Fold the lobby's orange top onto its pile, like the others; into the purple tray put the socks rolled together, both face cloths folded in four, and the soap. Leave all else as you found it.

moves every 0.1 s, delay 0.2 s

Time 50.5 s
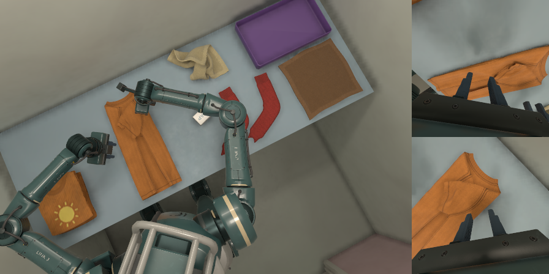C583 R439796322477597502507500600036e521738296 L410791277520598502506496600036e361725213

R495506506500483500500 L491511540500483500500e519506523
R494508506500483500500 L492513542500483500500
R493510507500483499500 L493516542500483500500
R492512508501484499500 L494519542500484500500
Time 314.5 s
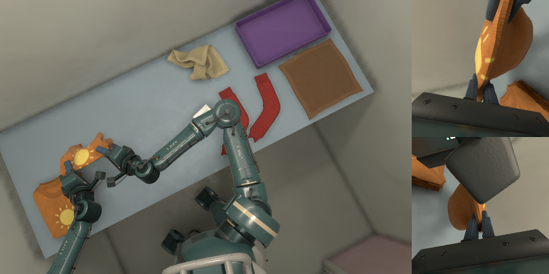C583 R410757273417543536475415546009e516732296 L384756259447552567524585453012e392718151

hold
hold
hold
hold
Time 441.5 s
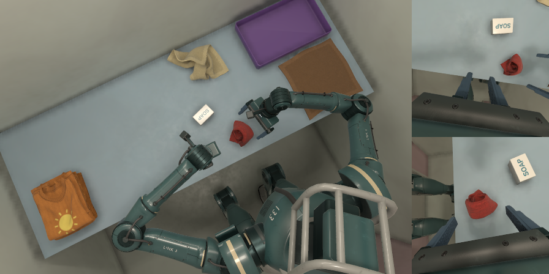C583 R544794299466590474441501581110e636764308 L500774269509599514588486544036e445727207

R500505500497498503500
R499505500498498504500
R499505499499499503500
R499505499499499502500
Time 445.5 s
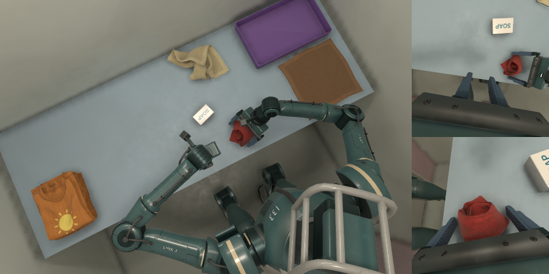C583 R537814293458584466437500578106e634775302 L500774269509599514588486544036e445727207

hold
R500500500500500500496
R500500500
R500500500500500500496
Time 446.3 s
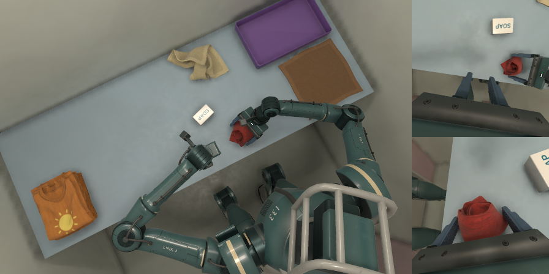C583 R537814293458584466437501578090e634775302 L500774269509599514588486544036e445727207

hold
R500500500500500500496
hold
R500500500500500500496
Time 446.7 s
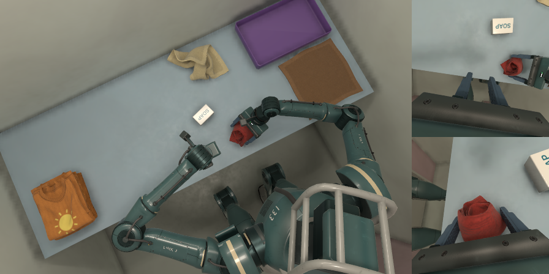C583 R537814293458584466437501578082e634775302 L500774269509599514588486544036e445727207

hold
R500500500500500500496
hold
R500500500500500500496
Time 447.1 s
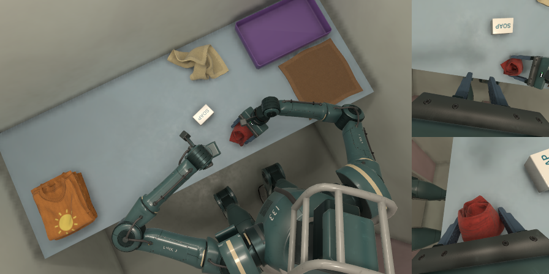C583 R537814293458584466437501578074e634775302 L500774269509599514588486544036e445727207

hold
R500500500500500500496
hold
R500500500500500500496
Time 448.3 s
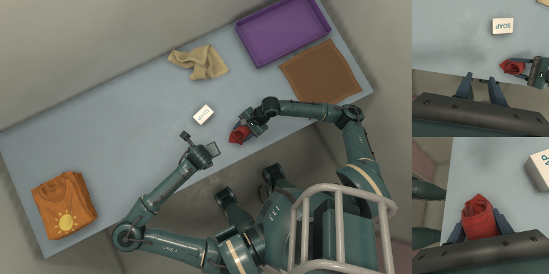C583 R537814293458584466437501578051e634775302 L500774269509599514588486544036e445727207

hold
R500500500500500500496
hold
R500500500500500500496
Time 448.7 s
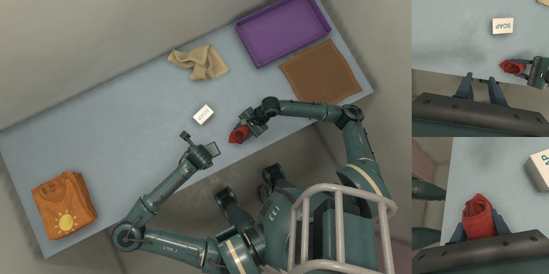C583 R537814293458584466437501578043e634775302 L500774269509599514588486544036e445727207

hold
R500500500500500500496
hold
R500500500500500500496
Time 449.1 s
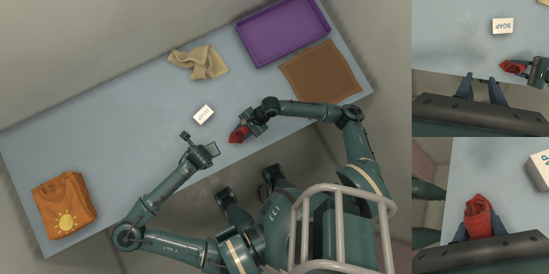C583 R537814293458584466437501578035e634775302 L500774269509599514588486544036e445727207

hold
R500500500500500500496
hold
R500500500500500500496
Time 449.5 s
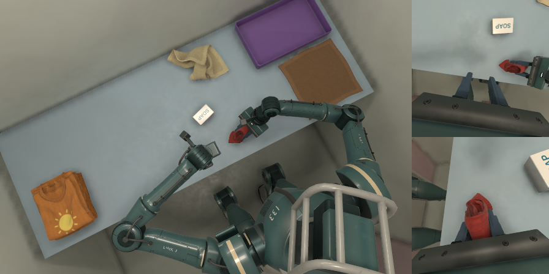C583 R537814293458584466437501578029e634775302 L500774269509599514588486544036e445727207

hold
R500500500500500500496
hold
R500500500500500500496
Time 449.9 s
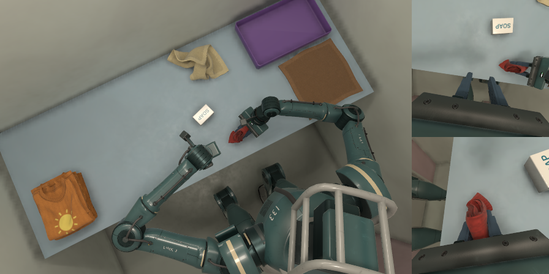C583 R537814293458584466437501578023e634775302 L500774269509599514588486544036e445727207

hold
R500501500500500500496
hold
R500501500500500500496
hold
R500500500500500500496
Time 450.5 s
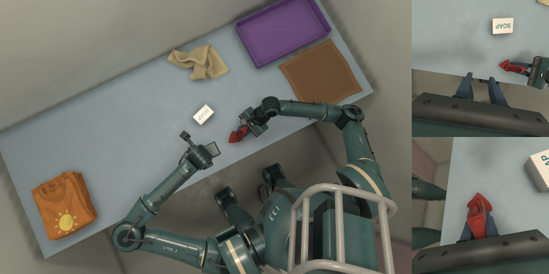C583 R537814293458584466437501578018e634775302 L500774269509599514588486544036e445727207

hold
R500500500500500500505
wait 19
R502489501502501498505
R504476503504502497500
R506465507506503495500
R508460510508503493500
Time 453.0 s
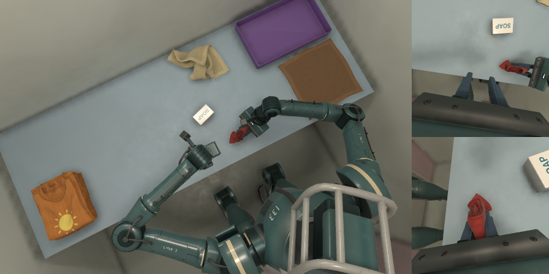C583 R538809293460586469438500579017e634773303 L500774269509599514588486544036e445727207

R508459514511503491500
R509461518513504491500
R509464523514505491505
R510467527514505491500
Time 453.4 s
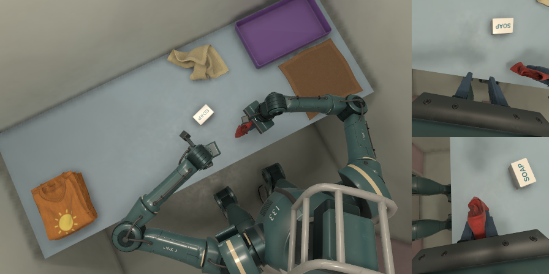C583 R542792299469594484442494581017e630762309 L500774269509599514588486545036e445727207

R509473528513504492500
R508478527512504493500
R507484522509503494500
R505489517507502495500
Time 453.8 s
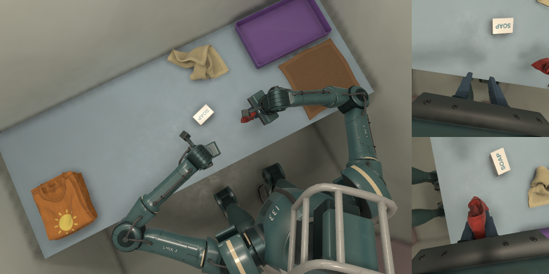C583 R546779311481598505446485583017e626751313 L500774269508599514588486544036e445727207

R503495509
R501498503
hold
hold
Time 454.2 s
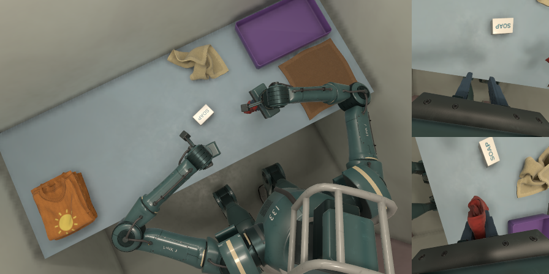C583 R547776315485598511447483583017e625748314 L500774269509599514588486544036e445727207

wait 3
B503496499
B507490497
B512482494
B516475492
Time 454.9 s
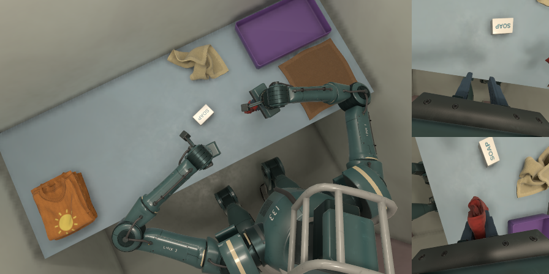C583 R548776316485598511447483583017e627748316 L501774270509599514589486544036e446727209

B519471490
L500500500 B521468490
B522467490
B521468490
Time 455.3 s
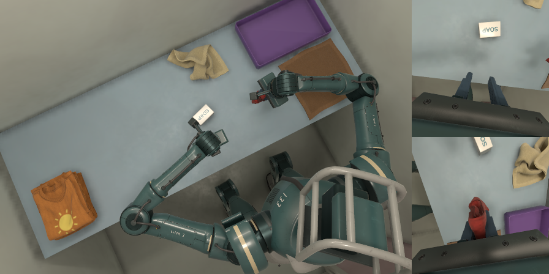C583 R558776328485598511449483584017e637748326 L510774284509599514590486542036e453727225

B519471490
B516476492
B512481494
B508488496
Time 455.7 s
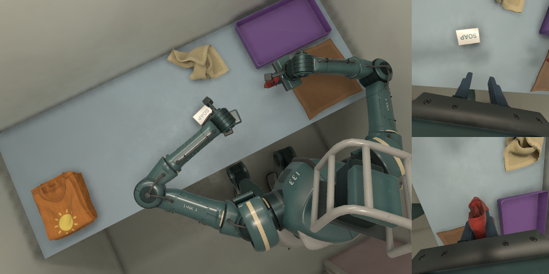C583 R570776343486598512451483586017e649748338 L520774300509599514591486539036e462727242

hold
hold
hold
hold
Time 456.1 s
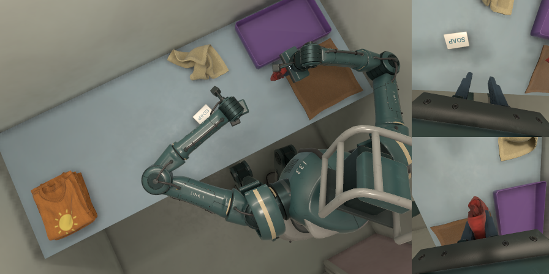C583 R574776348486598512452483586017e652748340 L524774305509599513591486538036e464727246

hold
hold
R501500502
R505500512502500500500
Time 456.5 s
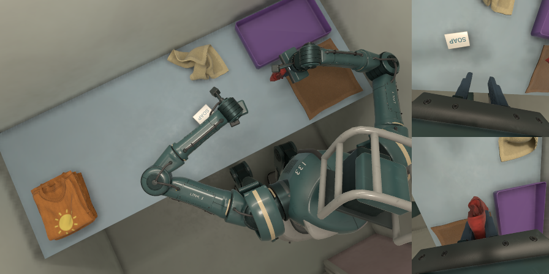C583 R574776347486598512452483586017e651748340 L524774304509599514591486538036e464727246

R510500525505501501500
R516500538507501502500
R519499547509501502500
R520499552510501502500
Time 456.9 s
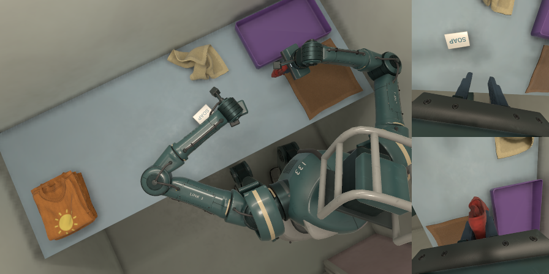C583 R577776354485598516453478585017e656747340 L524774304509599514591486538036e464727246

R519500552510501502500
R519500552509501502500
R518500552509501502500
R516501552509501503500
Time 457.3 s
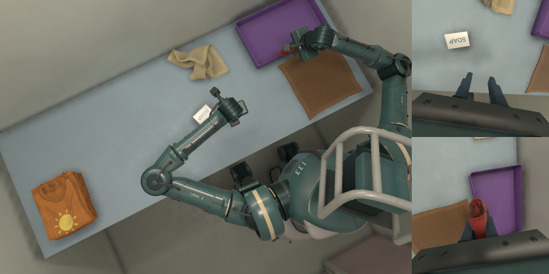C583 R586776377483594529455466582017e663746338 L524774304509599514591486538036e464727246

R515503552509502504500
R515506551508502504505
R513510550507502504500
R511512547507501505500
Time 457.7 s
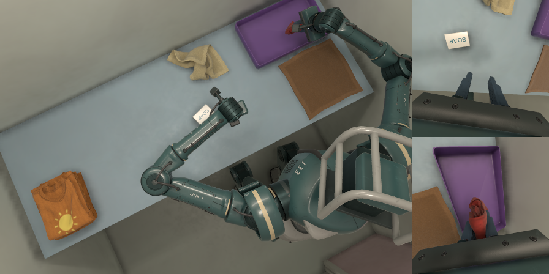C583 R593777399479589541458454578017e665747338 L524774304509599514591486538036e464727246

R509513542506501504500
R507511532505501503500
R503507522504501502500
R501504512
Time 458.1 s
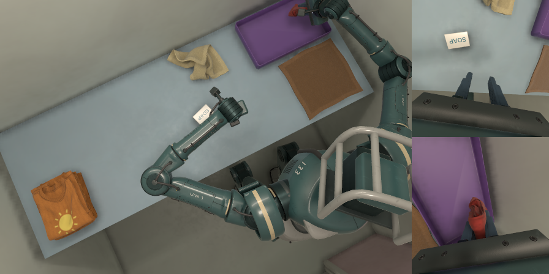C583 R599782419476584549462445575017e662749338 L524774305509599514591486538036e464727246

hold
hold
hold
hold
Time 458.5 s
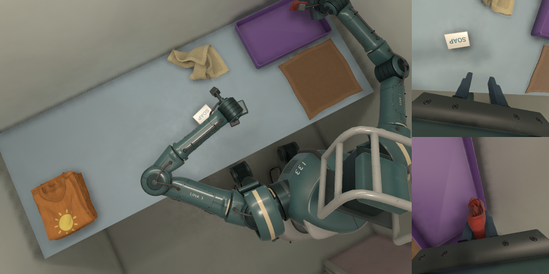C583 R599784423475582552463443573017e661750338 L524774304509599514591486538036e464727246

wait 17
R501505505500500501500
R503511511
R504517515501500501500
R505522517
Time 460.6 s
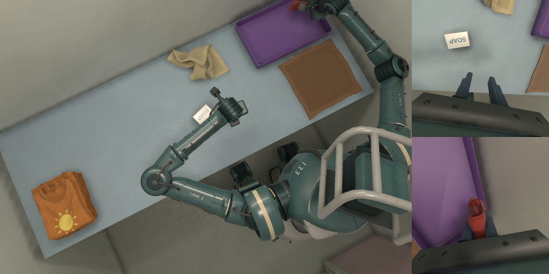C583 R600785424474582551463443573017e660750339 L524774304509599514591486538036e464727246

R505525515
R504525511501499501500
R504526506
R504527503
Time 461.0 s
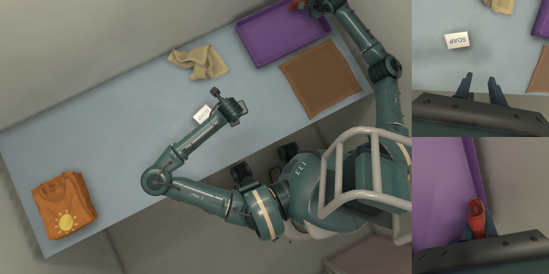C583 R602795431474581552464442573017e655754339 L524774305509599514591486538036e464727246

R503525499
R503522496e504506498
R504515494
R504510493
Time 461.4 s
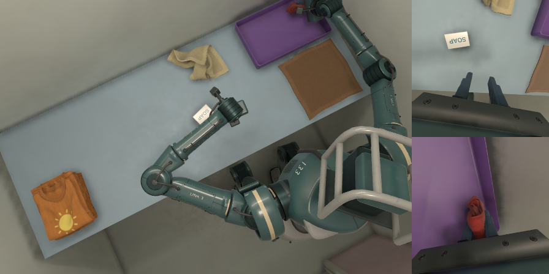C583 R604806432473581552463441572017e655757337 L524774305509599514591486538036e464727246

R503505495
hold
R500500500
hold
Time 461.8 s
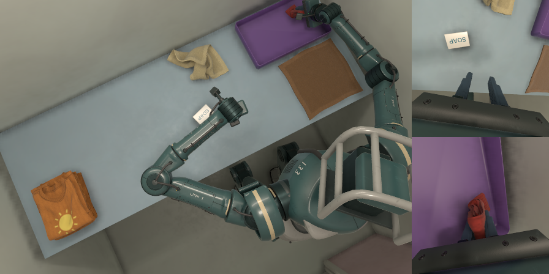C583 R605810429473581552463441572017e658759336 L524774304509599514591486538036e464727246

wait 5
R500499500500500500540
R501498499499500499540
R501496499498501499540
R501495499498501499540
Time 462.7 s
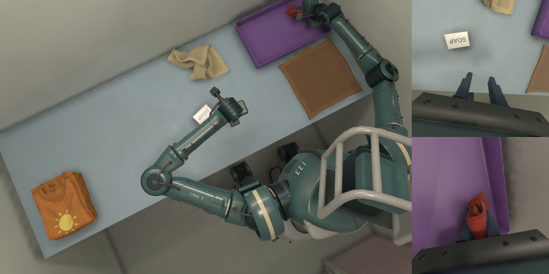C583 R605809429473581552463442572031e657758337 L524774304509599514591486538036e464727246

R501495498498500499540
R501496498498500499540
R502496499498500499537
R501496499498500499500
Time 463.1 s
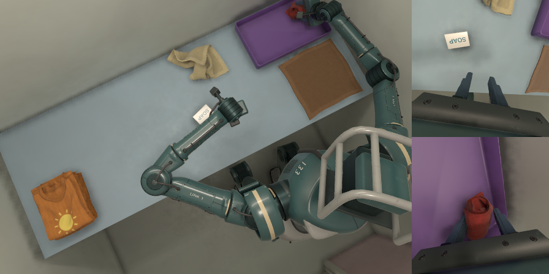C583 R605807428475583549463445575067e657757337 L524774304509599514591486538036e464727246

R501497499498500499500
R500498499
hold
hold
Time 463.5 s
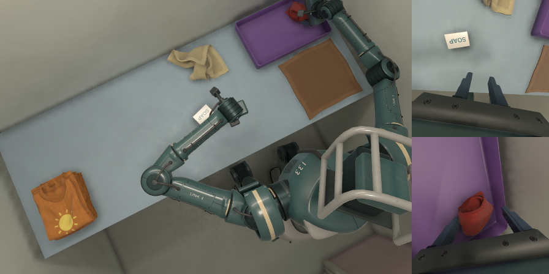C583 R606806428476585547462447576095e657756338 L524774304509599514591486538036e464727246

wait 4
R504489493
R508477485
R511468482500501500500
R509466482499503500500
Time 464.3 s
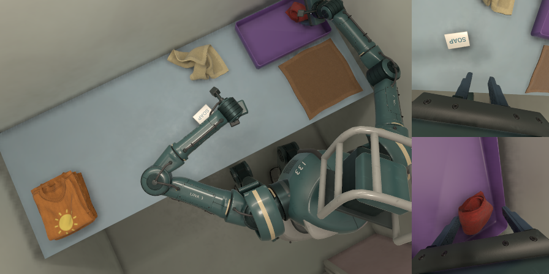C583 R607803426476585547462447576095e662755337 L524774305509599514591486538036e464727246

R502468485497507503500
R495473488495512505500
R488477489493515506500
R483479488493515506500
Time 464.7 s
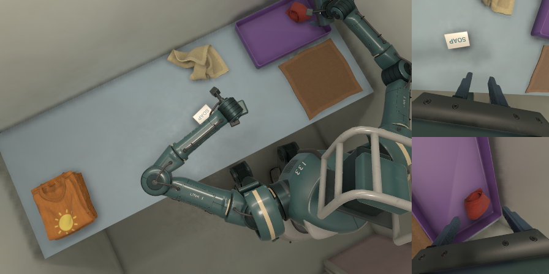C583 R609789419477585547470448580095e668751336 L524774304509599514591486538036e464727246

R481482487494514506500
R482484487494514507500
R484488489493515507500
R486491491493515507500
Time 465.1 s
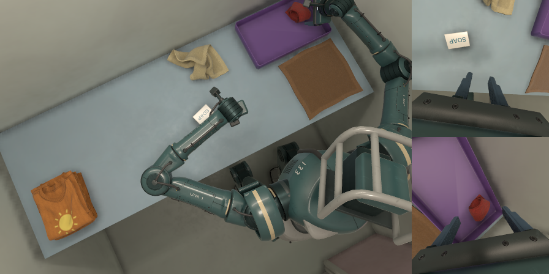C583 R602780413479588543493454589095e664748338 L524774304509599514591486539036e464727246

R487492491494514507500
R488493491494514507500
R488493491494514507500e494496502
R488494492494514507500
